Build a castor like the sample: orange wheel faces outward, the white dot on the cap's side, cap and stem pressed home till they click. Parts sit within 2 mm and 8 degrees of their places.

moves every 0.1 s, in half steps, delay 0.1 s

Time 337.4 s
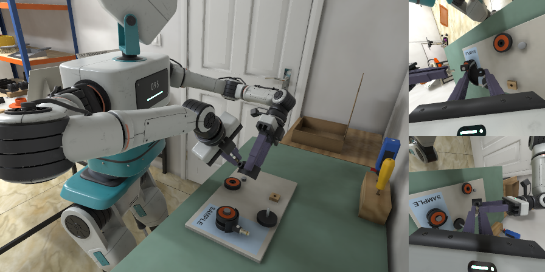C524 R527594420542571557561432540009e449536326 L540610427457571444543571556046e532572530

R506508505
hold
hold
hold
R501502504
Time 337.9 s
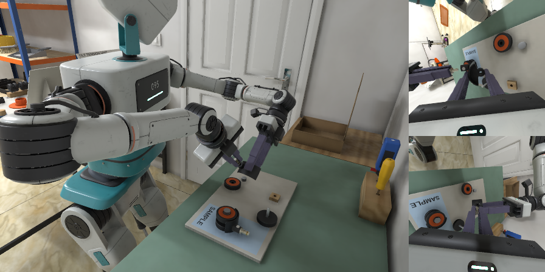C524 R528596421542571557561431540009e451537326 L540610427457571444543571556046e532572530

R502506508
R505512511
R508514514
R509516516
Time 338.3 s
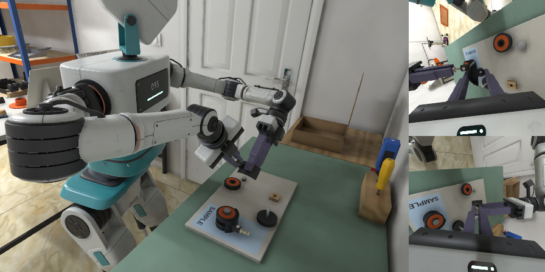C524 R529598423542571557561432541009e453537327 L540610427457571444543571556046e532572530

R510518514
R512518511e520496511
R510516512
R510516512499502498500
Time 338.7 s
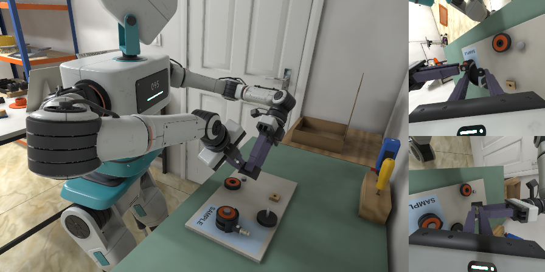C524 R531601426542571557561431540009e457537329 L541610428458571444543570557046e532572530

R510516512
R509514510500500500500
hold
hold
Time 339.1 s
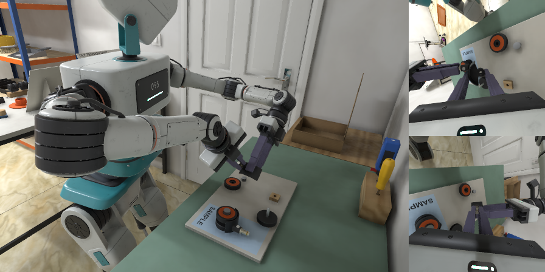C524 R532603427543570557560431540009e459537330 L542611429459572445544569558046e532572530

hold
R503506503
R499500498
R496494493
R493488490
R493490492
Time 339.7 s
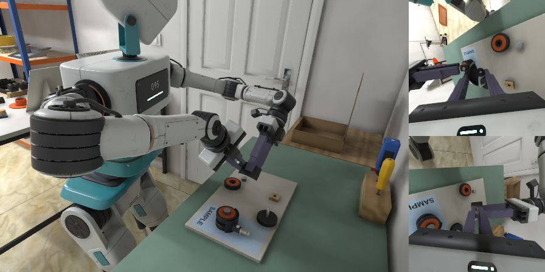C524 R531601426543570557560431540009e458537330 L541610428458571444543570557046e532572530

R496492493
hold
hold
hold
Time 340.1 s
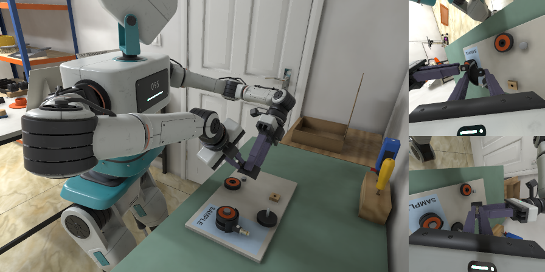C524 R530600425543571556561431540009e456536329 L540609427458571443542571557046e532572530

R499500498
R502500499
R502502499
R502502499500500500521
hold
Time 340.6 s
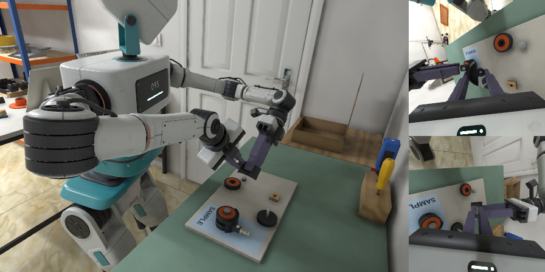C524 R531600425543571557560431540009e456537329 L540610427458571443542571557046e532572530

R499500498
hold
hold
hold
